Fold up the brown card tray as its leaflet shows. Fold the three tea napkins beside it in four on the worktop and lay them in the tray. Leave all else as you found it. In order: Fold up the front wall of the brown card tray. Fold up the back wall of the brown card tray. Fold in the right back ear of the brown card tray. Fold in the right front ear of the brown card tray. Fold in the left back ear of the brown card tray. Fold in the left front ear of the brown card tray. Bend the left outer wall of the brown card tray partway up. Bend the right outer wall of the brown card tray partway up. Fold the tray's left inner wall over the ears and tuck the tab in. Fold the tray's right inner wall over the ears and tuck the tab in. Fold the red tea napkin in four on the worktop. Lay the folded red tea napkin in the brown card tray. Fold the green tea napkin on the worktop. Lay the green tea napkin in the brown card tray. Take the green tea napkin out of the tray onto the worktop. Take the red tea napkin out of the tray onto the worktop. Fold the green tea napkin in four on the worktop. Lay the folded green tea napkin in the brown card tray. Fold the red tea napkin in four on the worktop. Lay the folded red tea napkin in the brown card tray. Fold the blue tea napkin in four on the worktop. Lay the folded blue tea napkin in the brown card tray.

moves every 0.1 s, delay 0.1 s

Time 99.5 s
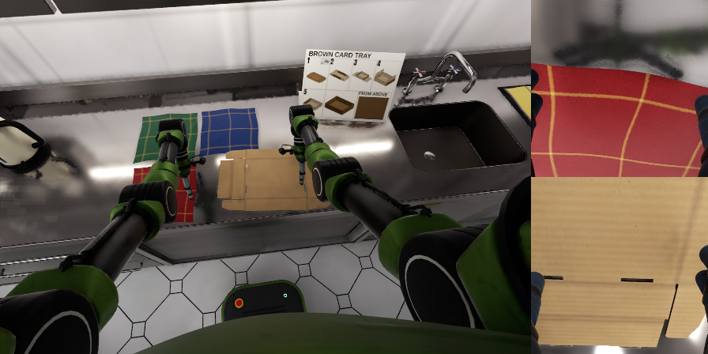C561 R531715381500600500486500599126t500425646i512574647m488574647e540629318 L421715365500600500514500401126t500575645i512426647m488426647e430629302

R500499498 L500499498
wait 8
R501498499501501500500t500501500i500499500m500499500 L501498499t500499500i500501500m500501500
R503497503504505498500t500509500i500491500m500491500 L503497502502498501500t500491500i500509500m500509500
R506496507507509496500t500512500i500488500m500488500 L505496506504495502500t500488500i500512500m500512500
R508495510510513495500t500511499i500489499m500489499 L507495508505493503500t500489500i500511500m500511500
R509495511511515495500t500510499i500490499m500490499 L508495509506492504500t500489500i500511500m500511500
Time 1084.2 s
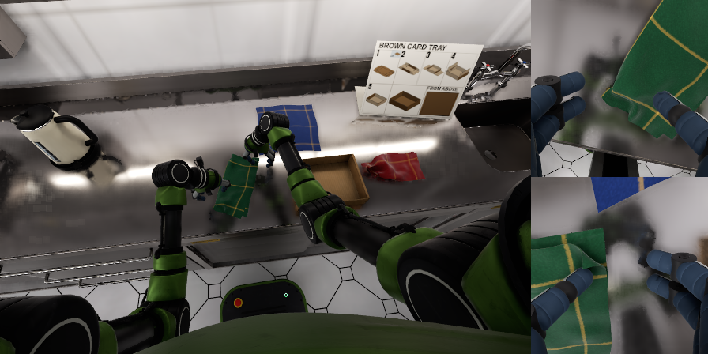C561 R496706381510600499599490492046t500468645i512531646m488531647e537643299 L455691341495599515595500532057t500538646i512463647m488463647e444656243

L505500517496476498500
L505501517496476498500
L506502516496478497500
L506503514497479497500
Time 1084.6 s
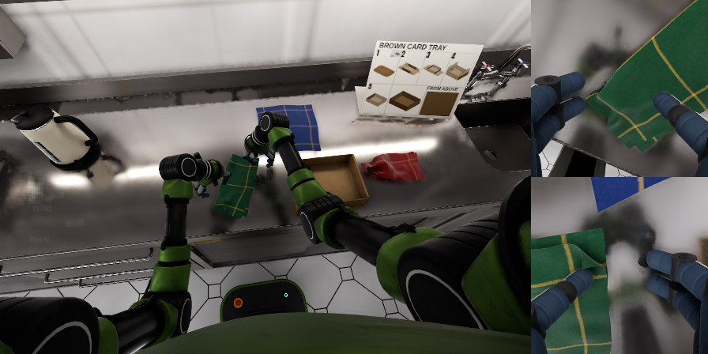C561 R496706381510600499599490492046t500468645i512531646m488531647e537643299 L456691346494599508583500556057t500538646i512463647m488463647e445655248

L506503513497480497500
L505502512498481497500
L505502510498483497500
L505502509498485497500
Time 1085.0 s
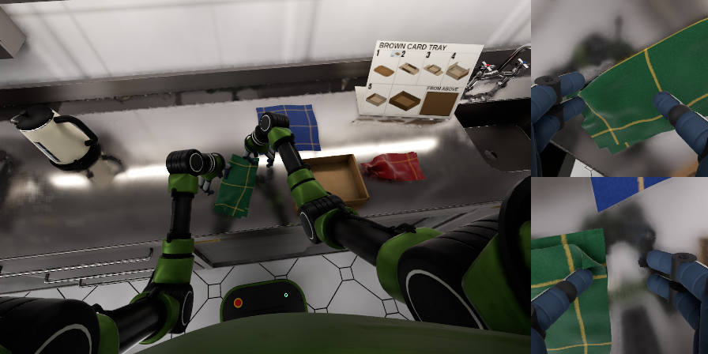C561 R496706381510600499599490492046t500468645i512531646m488531647e537643299 L458692351496600503569500573057t500538646i512463647m488463647e445655251

L504502508498486497500
L504502507498488497500
L503501505499491498500
hold
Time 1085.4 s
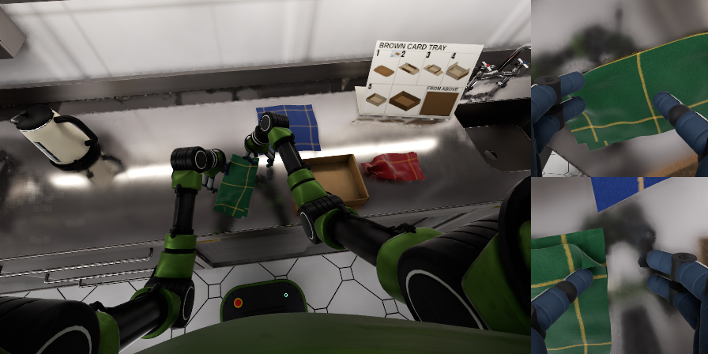C561 R496706381510600499599490492046t500468645i512531646m488531647e537643299 L459693354499600501556500583057t500538646i512463647m488463647e445654254

hold
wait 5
L499499499
hold
hold
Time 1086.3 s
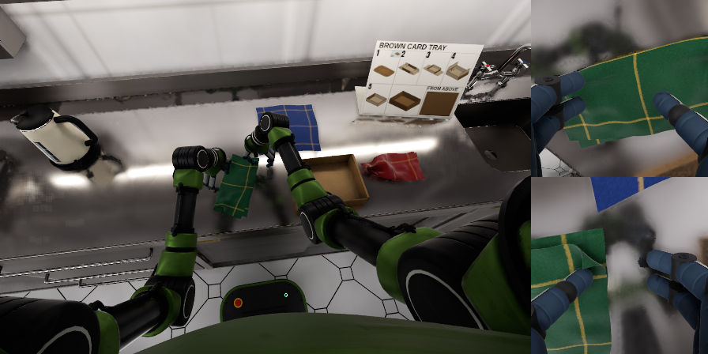C561 R496706381510600499599490492046t500468645i512531646m488531647e537643299 L460693355500600500552500585057t500538646i512463647m488463647e446654255

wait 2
R500499499
R498499499 L499499499 B500498500
R496499498 L497499498 B500496500
R494499498 L494499498 B500494500
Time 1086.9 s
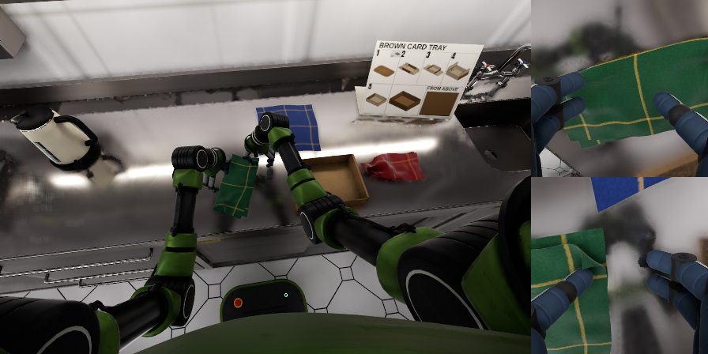C561 R496706381510599499599490492046t500468645i512531646m488531647e538643299 L460693355500600500552500585057t500538646i512463647m488463647e446654255

R493500498 L493500498 B500493500
R491499497 L490500498 B500491500
R488499497 L488500497 B500490500
R486499497 L486499497 B500488500
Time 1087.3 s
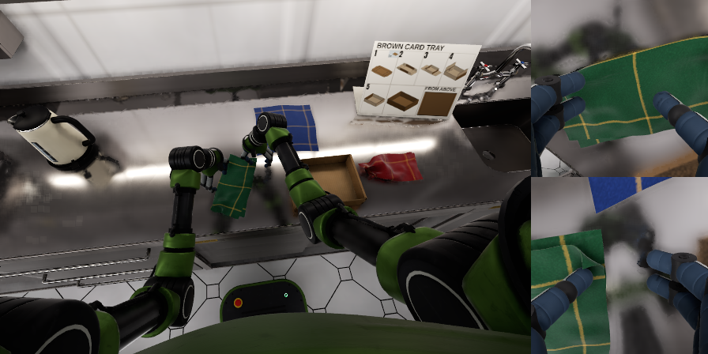C561 R493706379510599499599490492046t500468645i512531646m488531647e536642297 L457693352500600500553500585057t500538646i512463647m488463647e445654252

R484499497 L484499496 B500487500
R483499497 L482499496 B500486500
R481499496 L482499496 B500485500
R480499496 L480499496 B500484500
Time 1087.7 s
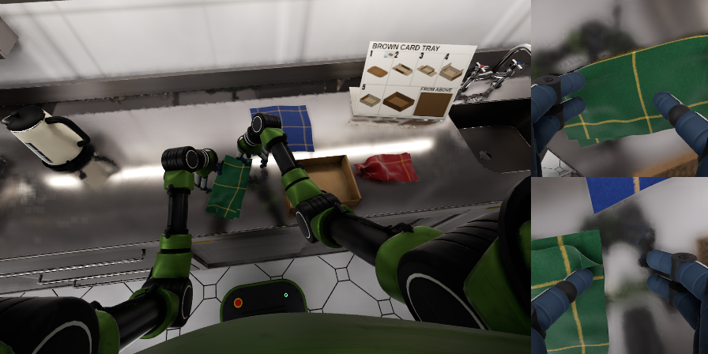C561 R489704380510599499599490491046t500468645i512531646m488531647e534640299 L453691354500600500553500585057t500538646i512463647m488463647e444653254

R479499495 L480500496 B500483500
R479499496 L479500496 B500483500
R478500495 L478500495 B500482500
R478499496 L478499495 B500482500
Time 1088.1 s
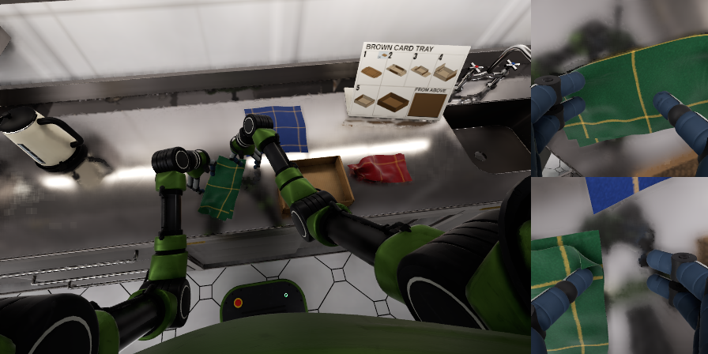C561 R487704377510599499599490493046t500468645i512531646m488531647e537639299 L451691351500600500552500586057t500538646i512463647m488463647e449653251

R478499496 L478499496 B500483500
R479499496 L479499496 B500484500
R480500495 L479499496 B500484500
R480499496 L480499496 B500484500
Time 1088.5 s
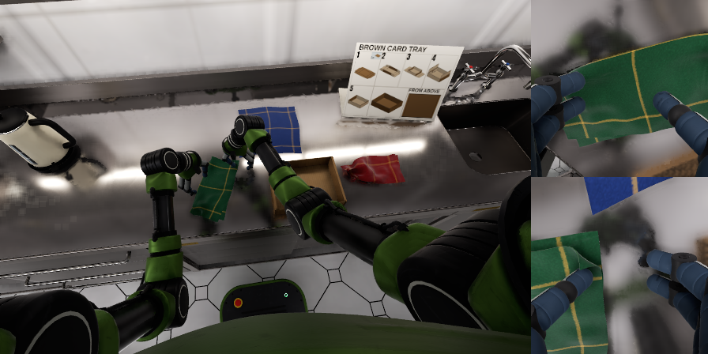C561 R475707378510599499599490491046t500468645i512531646m488531647e527640300 L438695351500600500553500585057t500538646i512463647m488463647e441656252

R482499496 L481499496 B500485500
R483499496 L483499497 B500487500
R485499496 L485499497 B500489500
R486499497 L486499497 B500490500
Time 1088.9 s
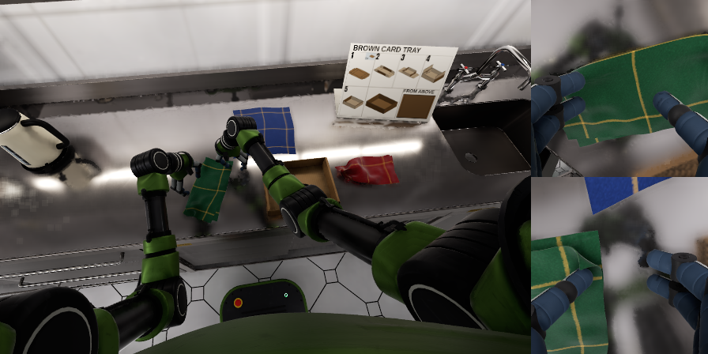C562 R469710375510599499599490493046t500468645i512531646m488531647e525641300 L433697348500600500552500586057t500538646i512463647m488463647e442659250

R487499497 L488500497 B500491500
R490499497 L490500497 B500493500
R493499498 L493500498 B500495500
L495499498 B500497499
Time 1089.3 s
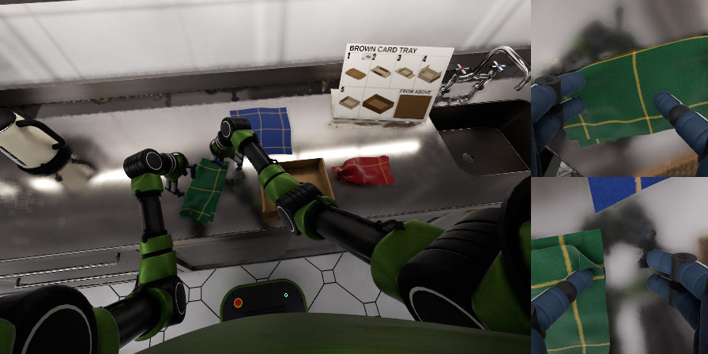C561 R465705377510599499599490492046t500468645i512531646m488531647e523635304 L429692351500600500552500585057t500538646i512463647m488463647e441653253

R497499499
hold
hold
hold
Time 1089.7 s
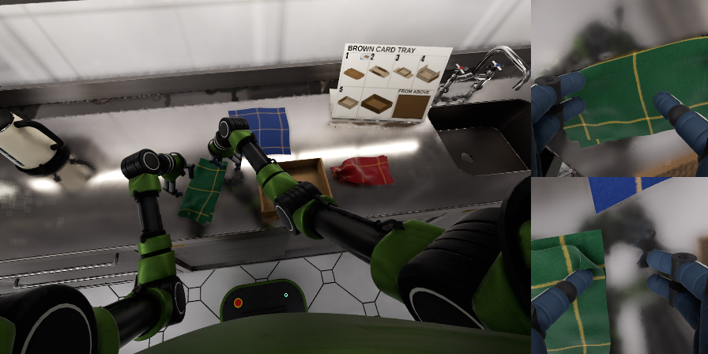C561 R463705377510600499599490492046t500468645i512531646m488531647e522634304 L427692350500600500552500585057t500538646i512463647m488463647e440653253

hold
hold
L502500500500497500500
L504500501500494500500
L505501502500490500500
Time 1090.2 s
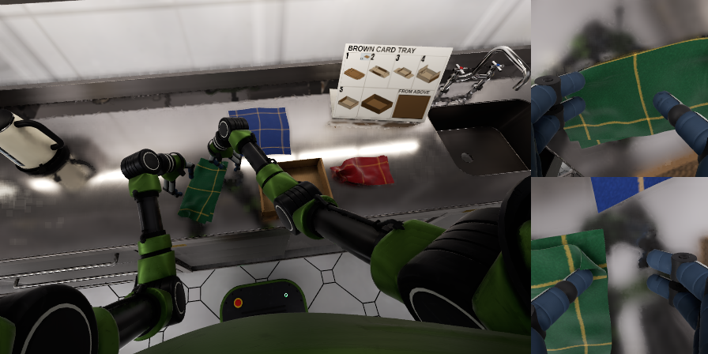C561 R463705377510599499599490492046t500468645i512531646m488531647e522634304 L427692350500600500552500586057t500538646i512463647m488463647e440653253

L506501503500488500500
L507501504500486500500
L508501505500485500500
L508502505500484501500
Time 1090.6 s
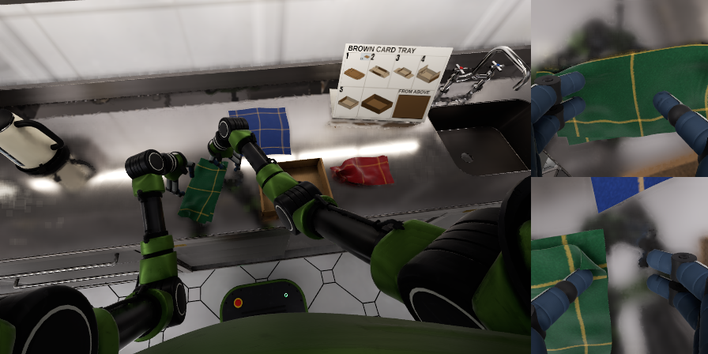C561 R463705377510599499599490492046t500468645i512531646m488531647e522634304 L428692352500600500542500591057t500538646i512463647m488463647e441653253

L507502505500485501500
L506502504501487500500
L505501503501489500500
L504500502
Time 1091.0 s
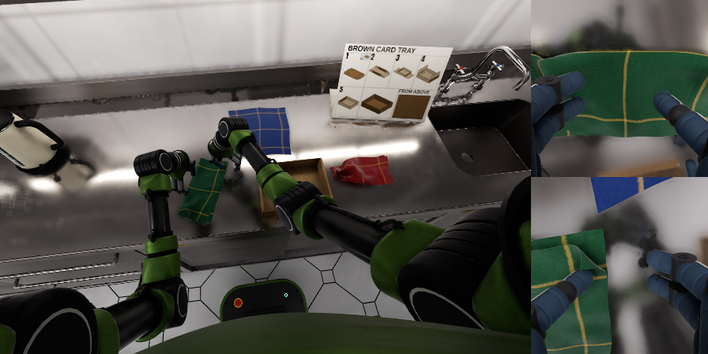C561 R463705377510599499599490492046t500468645i512531646m488531647e522634304 L430693353500600500526500597057t500538646i512463647m488463647e442654253

L503499501500496500500
hold
L501499499500499500500
hold
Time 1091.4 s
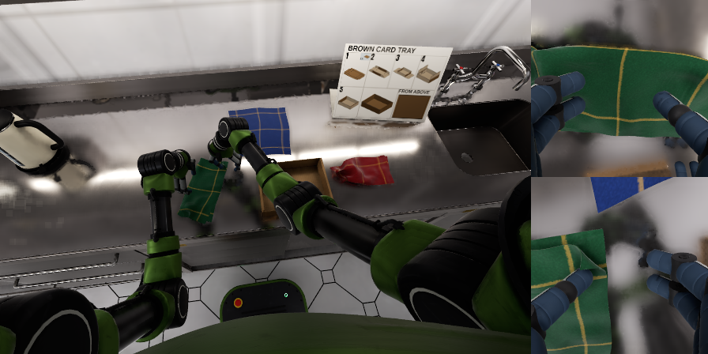C561 R463704377510600499599490492046t500468645i512531646m488531647e522634304 L431693354500600500520500598057t500538646i512463647m488463647e442654253

hold
L501503499
L501507500
L501511500500501500500
L502514501
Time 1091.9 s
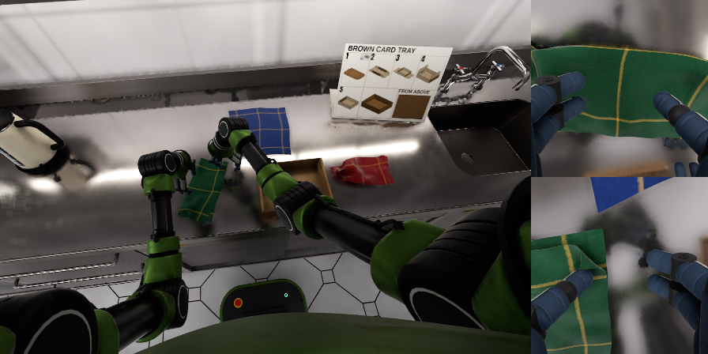C561 R463704377510600499599490492046t500468645i512531646m488531647e522634304 L431694354500600500520500598057t500538646i512463647m488463647e442654253

L502516501500502500500
L502518501
L502518501
L501517501500501501500
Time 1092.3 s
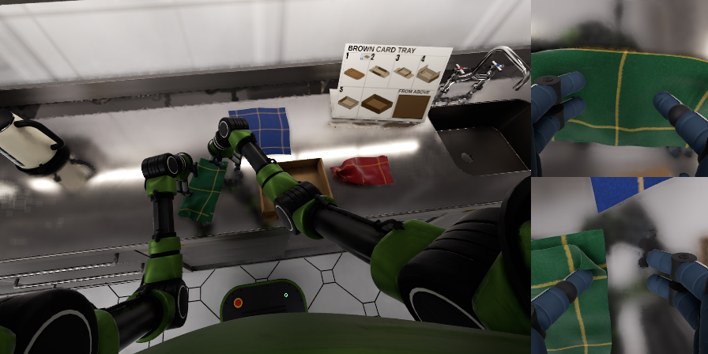C561 R463705377510599499599490492046t500468645i512531646m488531647e522634304 L432699355500600500521500598057t500538646i512463647m488463647e442654253

L501515501
L501512501501501500500
L501508500501501500500
L501504500
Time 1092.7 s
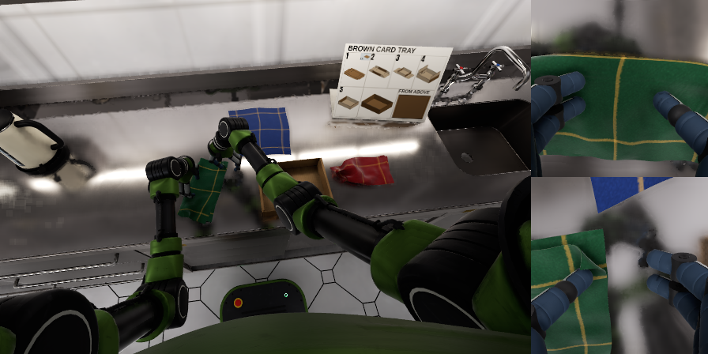C561 R463705377510600499599490492046t500468645i512531646m488531647e522634304 L432704355500600500522500598057t500538646i512463647m488463647e442654253

hold
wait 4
L502498499
hold
hold
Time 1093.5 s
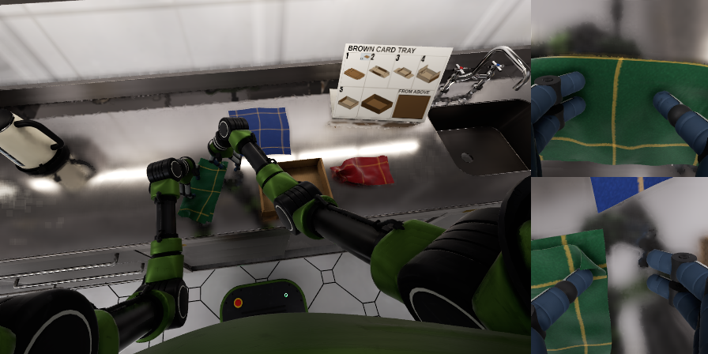C561 R463705377510599499599490492046t500468645i512531646m488531647e522634304 L432706356500600500523500597057t500538646i512463647m488463647e442654253

L501499499
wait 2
L501500499
L501501499
L501503499
L501504499
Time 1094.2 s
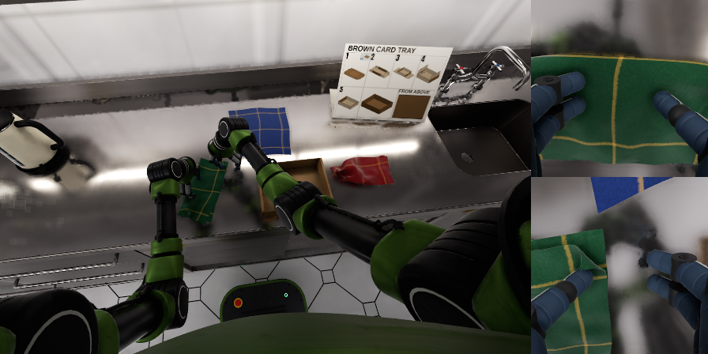C561 R463705377510599499599490492046t500468645i512531646m488531647e522634304 L432705355500600500523500597057t500538646i512463647m488463647e442654253

L500504499
L500504500
L500504500
hold
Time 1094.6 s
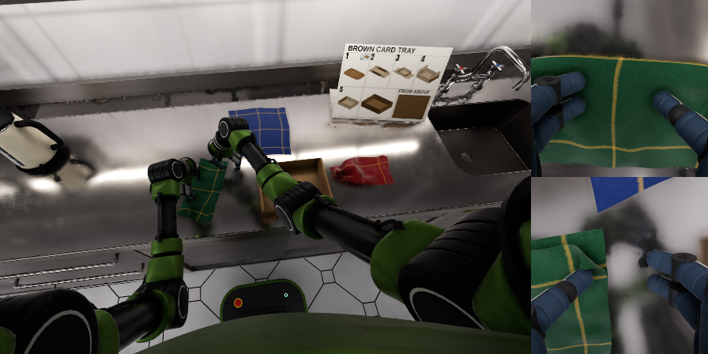C561 R463704377510600499599490492046t500468645i512531646m488531647e522634304 L432707356500600500523500597058t500538646i512463647m488463647e442654253

L501503499
hold
hold
Li500501500
Lm500501500
hold
Lt500501500
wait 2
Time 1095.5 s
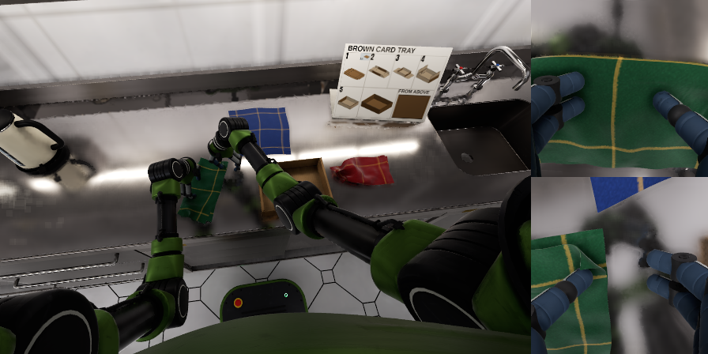C561 R463704377510600499599490492046t500468645i512531646m488531647e522634305 L432707356500600500523500597058t500538646i512463646m488463646e442654253

R501501500
hold
R502502500
R502502500
R503502501 Lm500501501
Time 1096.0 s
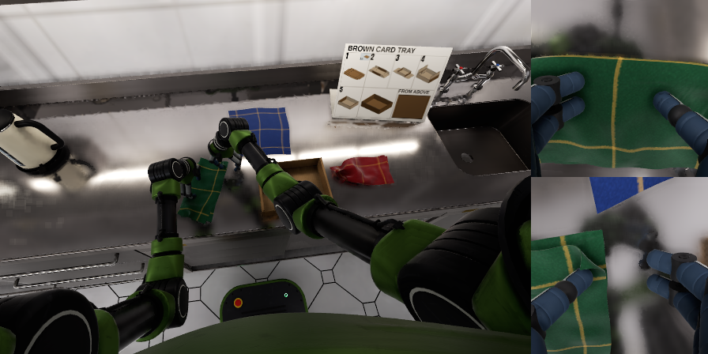C561 R463705378510600499599490492046t500468645i512531646m488531647e522634305 L432707356500600500523500597058t500538646i512463646m488463646e442654253

R503501501500500499500
R503500502
R504500502
R504500502
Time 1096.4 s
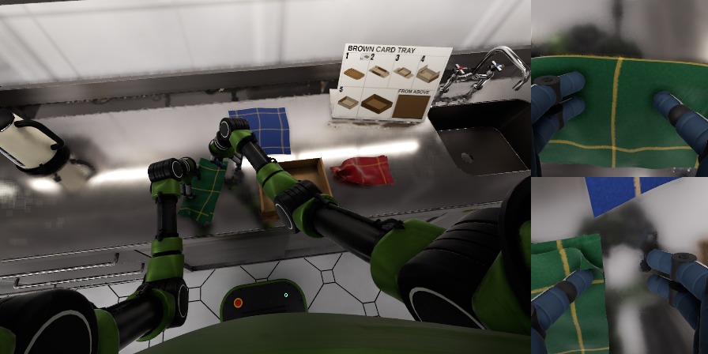C561 R464706378511599499599489492046t500468645i512531646m488531647e522633305 L432707356500600500523500597058t500538646i512463646m488463647e442653253

R505500503
R504499503
R504499503 L500502498
R504499503
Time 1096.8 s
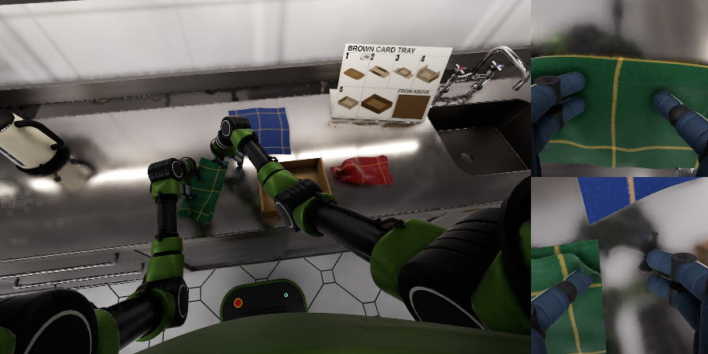C561 R465706379511599499599489492046t500468645i512531646m488531647e522633306 L432707356500600500523500597058t500538646i512463646m488463647e442653253

R504500502 Lm500502500
R505500502 L501502499
R505500502
R505499503 Li500501501
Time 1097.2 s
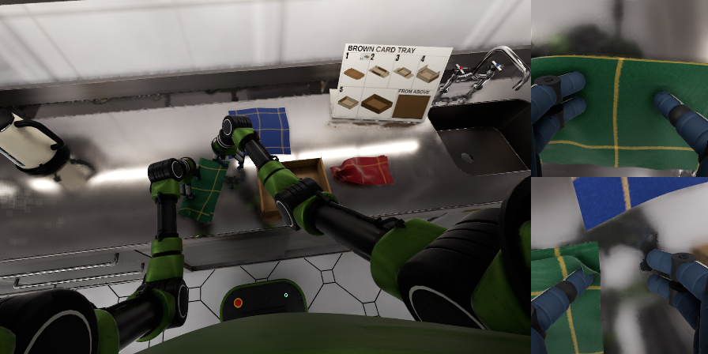C561 R466706380511599499599489492046t500468645i512531646m488531647e522633306 L432707356500600500523500597058t500538646i512463646m488464646e442654253

R504499503
L501503499m500500501
R503500501
R502501500
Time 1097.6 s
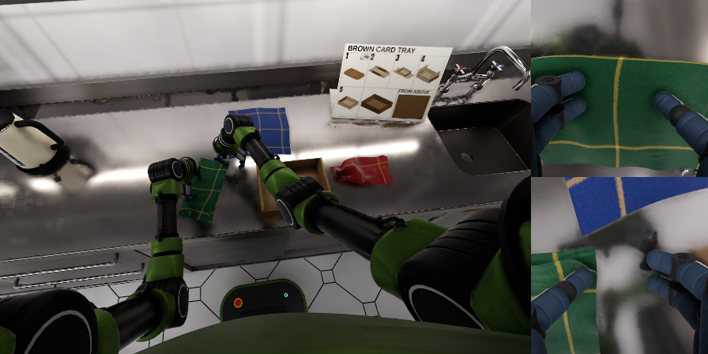C561 R467706381511599499599489492046t500468645i512531646m488531647e522632307 L432707356500600500523500597058t500538646i512463647m488464647e442654253

R502501500 L500502498i500501500
R501502500
L500503498
hold
Lm500499500
hold
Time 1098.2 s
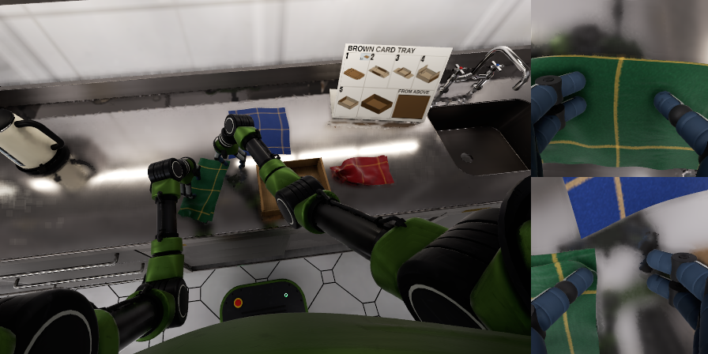C561 R468706382510599499599490492045t500469645i512531646m488531647e522632308 L432707356500600500523500597058t500539646i512464647m488464647e442653254

hold
R501500499 Li500499500
R501499499 Lt500499500m500498500
R501495499
R501490499
R501486499
R501484498
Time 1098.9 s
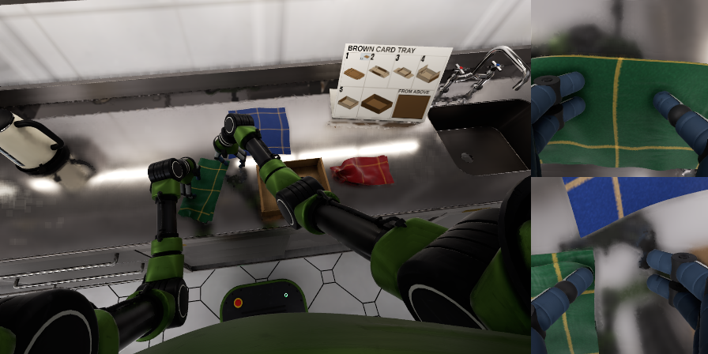C561 R468704381511599499599489492046t500468645i512531646m488531647e523633307 L432707356500600500523500597058t500538646i512463647m488463646e442654253

R500484498
R500484497
R499484496
R499484495
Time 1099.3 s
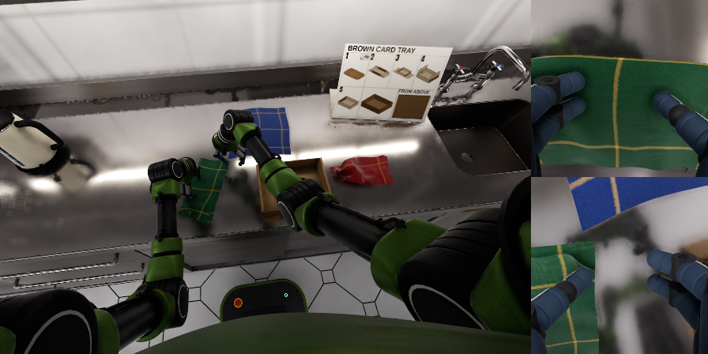C561 R468700381511599499599489492046t500468645i512531646m488531647e523633306 L432707356500600500523500597058t500538646i512463646m488463646e442654253

R499483494
R499484493
R500488495
R500493496
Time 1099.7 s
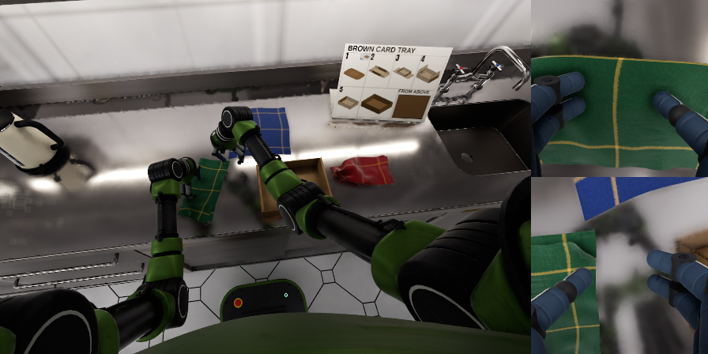C561 R467695379511599499599489492046t500468645i512531646m488531647e524635305 L432707356500600500523500597058t500538646i512463646m488463646e442654253

hold
Lt500501500
Lm500498501
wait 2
R498502499
R495504498
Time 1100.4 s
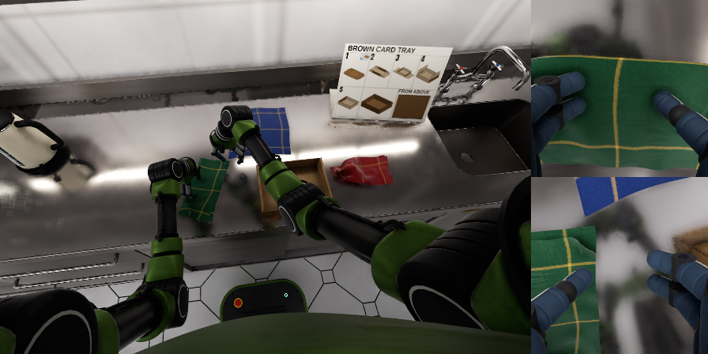C561 R467694379511599499599489492046t500468645i512531646m488531647e524635304 L432707356500600500523500597058t500538646i512463647m488463647e442654253

R493507497
R492507497
R492508496
R492509496501500501500
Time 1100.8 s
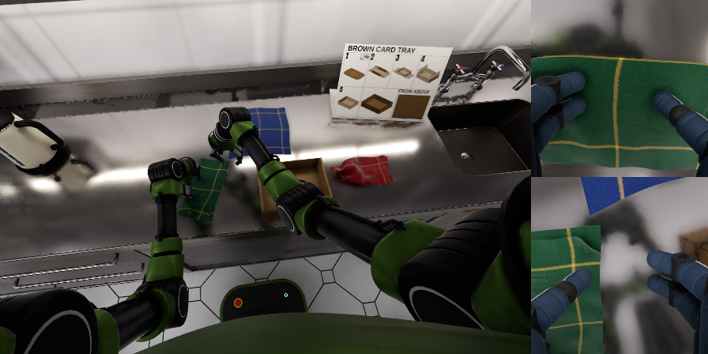C561 R465695378511599499599489492046t500468645i512531646m488531647e523635304 L432707356500600500523500597058t500538645i512463647m488463647e442654253

R493509497
R494510497 Lt500500499
R496511497
R497511498 Lt500499500
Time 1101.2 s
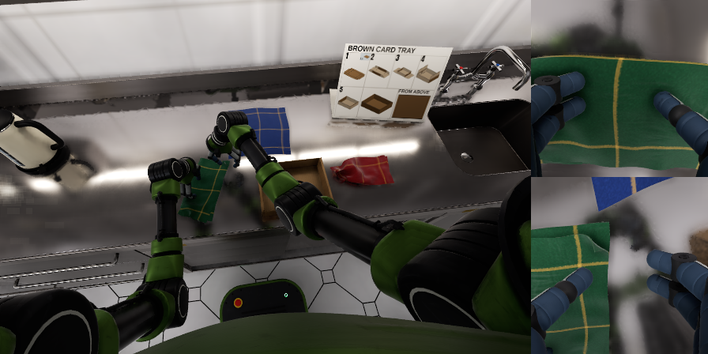C561 R463699378510599499599490492046t500468645i512531646m488531647e522634304 L432707356500600500523500597058t500538645i512463647m488463647e442654253

R498512498 Lt500500501
R499512499 Lm500497501
R500512499
R501510500
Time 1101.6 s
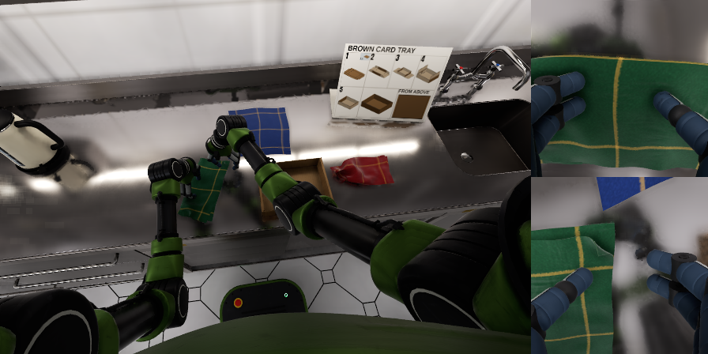C561 R462702377510599500599490492046t500468645i512531646m488531647e521634304 L432707356500600500523500597058t500538646i512463647m488463647e442653253

R502507501
R504504502 Lm500497500
R506502503
R507501504
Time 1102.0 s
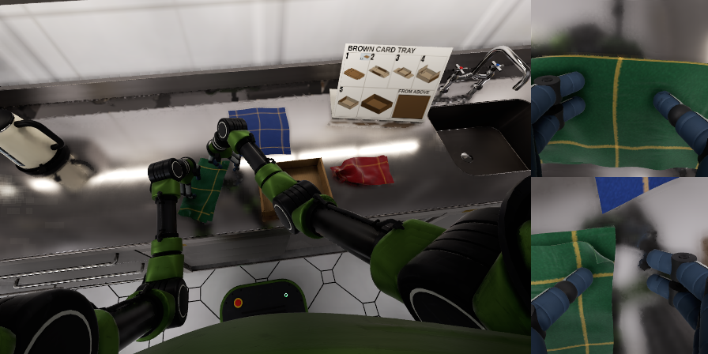C561 R462705378510599500599490492046t500468645i512531646m488531647e521633305 L432707356500600500523500597058t500538646i512463647m488463647e442654253

R508500504 Li500501500
R507500504
R507500504 Lm500499501
R506500503
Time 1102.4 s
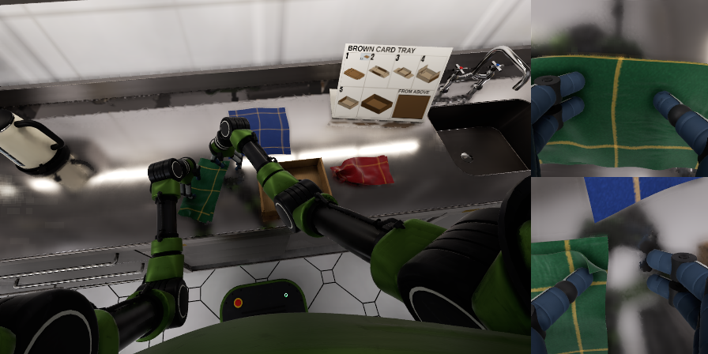C561 R464706379510600500599490492046t500468645i512531646m488531647e522633306 L432707356500600500523500597058t500538646i512463646m488462646e442654253

R506499503
R506499502 Lt500500499
R505499502
R505500502
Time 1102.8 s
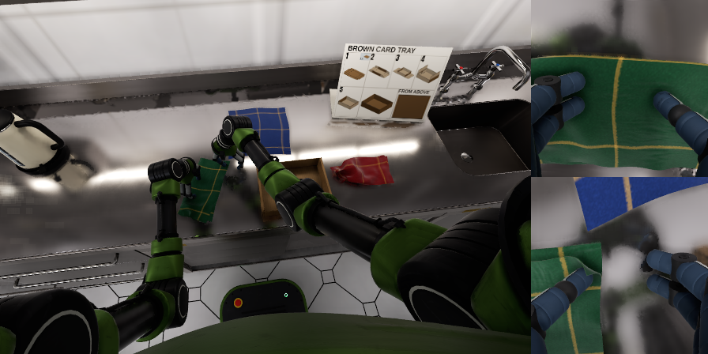C561 R466706380510600500599490492046t500468645i512531646m488531647e522633306 L432707356500600500523500597058t500538646i512463646m488463647e442654253

R505500502
R505500502 Lt500500501i500500501
hold
hold
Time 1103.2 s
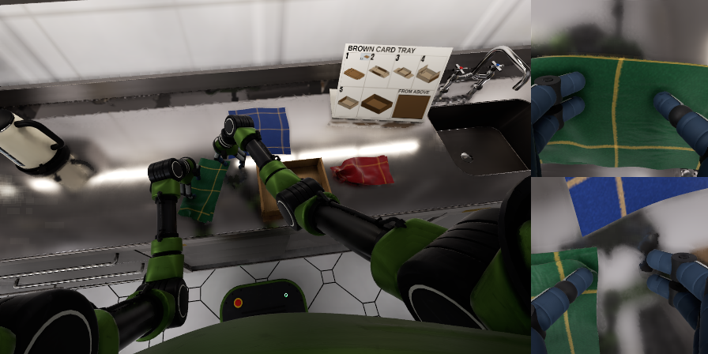C561 R467706381510600500599490492046t500468645i512531646m488531647e523633307 L432707356500600500523500597058t500538645i512463647m488463647e442653253

Lm500499500
hold
R500499500
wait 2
Li500499499
R501501499 Lt500500499
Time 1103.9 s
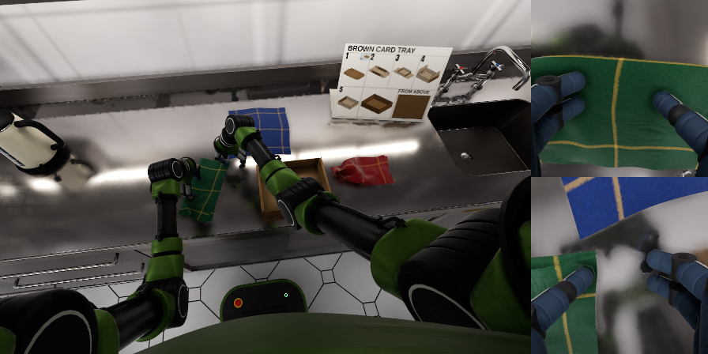C561 R468706382510599500599490492046t500468645i512531646m488531647e523633307 L432707356499600500523500597058t500538646i512463647m488463647e442654253

R501503499 Lm500500501
R501504499
R501505499
Lt500500501i500500501
R502505499 L501503499
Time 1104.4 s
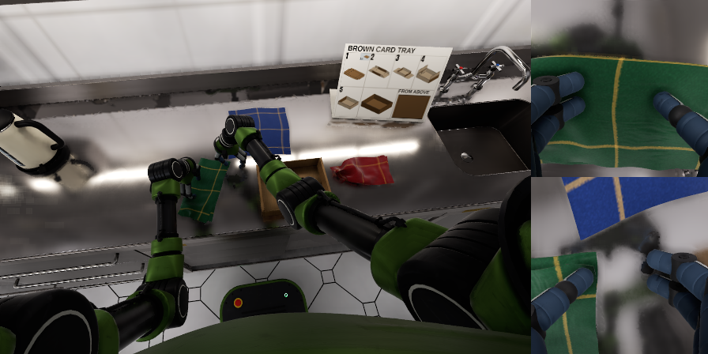C561 R468706382510600500599490492045t500469645i512531646m488531647e523633307 L432707356500600500523500597058t500538645i512463646m488463647e442653253

Lm500499500
R502504499
Rt500498501
Li500501500
hold
Lt500501500
hold
Rt500497501
R502503499
Lt500501499
Rt500497502
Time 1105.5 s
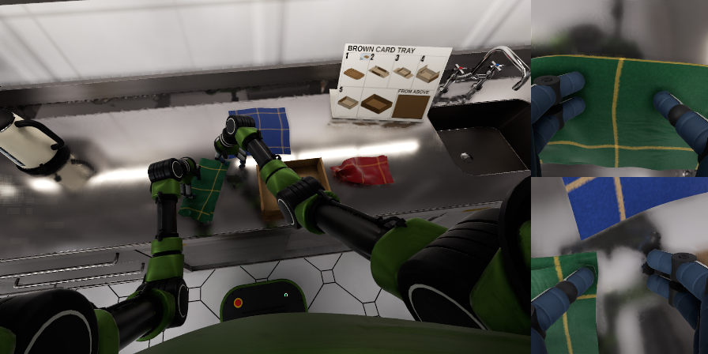C561 R461706383509600500599491496045t500469645i512531646m488531647e518632310 L426706356499600500520500598058t500538645i512463647m488463646e439653254

hold
R501504499
Lt500499501i500501500
hold
R502505498t500497500
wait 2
Lm500500501
hold
Rt500497501
R501501498499500499500
R501498498
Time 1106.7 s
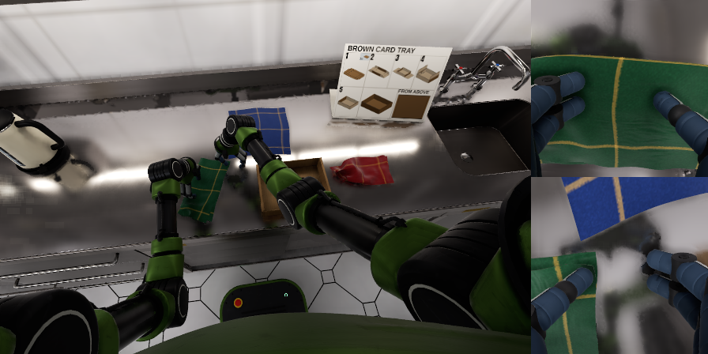C561 R461706383509600500599491495046t500468645i512531646m488531647e518632310 L426706356500600500520500598058t500538646i512463646m488463647e439653254

R501493498 Lt500500499
R501488498
R501483497500498500500t500499500
R501480496500497501500t500502499 Lm500501500
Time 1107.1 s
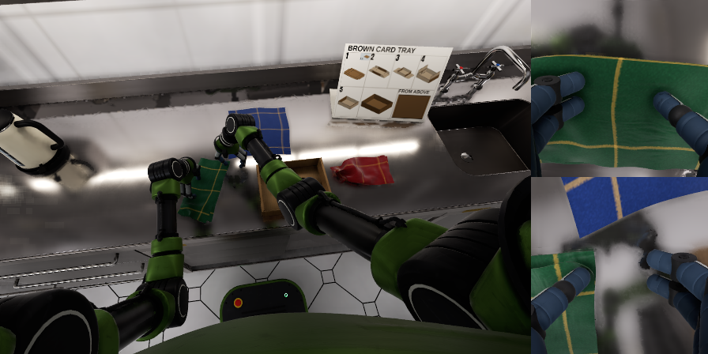C561 R468704381510600499599490493048t500466646i512531646m488531647e523633307 L432707356500600500523500597058t500538645i512463646m488462647e442653253

R501480494500496501500 L501502498
R502481492500495502500 Lt500500501
R502484491500494502500t500501500
R502486491500494502500 L501503499
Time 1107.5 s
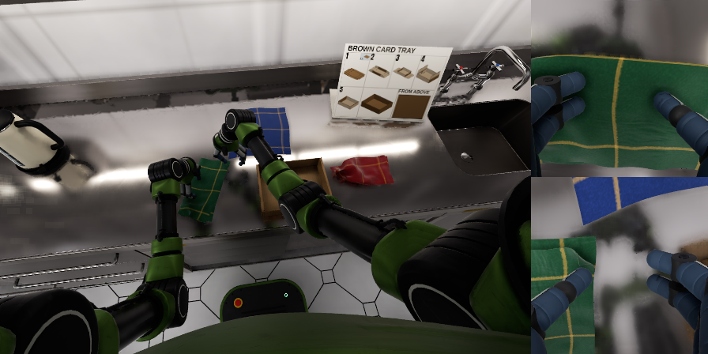C561 R468698380508600500600492497046t500468645i512531646m488531647e524635305 L432707356500600500523500597058t500538645i512463646m488463646e442653253

R501490494
hold
Li500500501
Lm500501501
